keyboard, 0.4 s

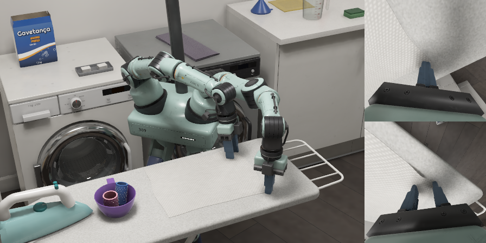R 143 1106 1724, 13 99 -9, 40 3 92, 38. L 243 1108 1504, -2 100 -4, 92 0 -39, 0. Camera 2002, -1 49 87, 100 3 0

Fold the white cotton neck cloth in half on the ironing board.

R> a3 r30 w4 i2 j1 z46 L> a6 r30 w16 i2 q1 l1 z38
